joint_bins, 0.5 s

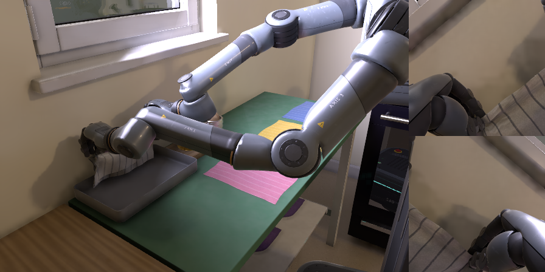R joints 86 -3 -98 42 -158 67 -73, 713 114 915, 56 -13 -82, 80 -18 58, 0, tips 16 44 124, 24 55 125, 6 56 125, -13 47 121. L joints 27 28 -7 73 57 -28 -27, 766 295 915, 54 -19 -82, -77 26 -58, 0, tips 17 -45 122, 24 -58 124, 6 -54 125, -13 -50 121. Torso joints 689. Base. Camera 182 950 1344, 34 -84 -43, -93 -36 -3

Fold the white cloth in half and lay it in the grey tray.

121 126 133 128 121 130 127 0 128 128 128 128 128 128 128 128 128 128 128 128 124 128 127 129 128 128 128 0 128 128 128 128 128 128 128 128 128 128 128 128 128 128 128 128
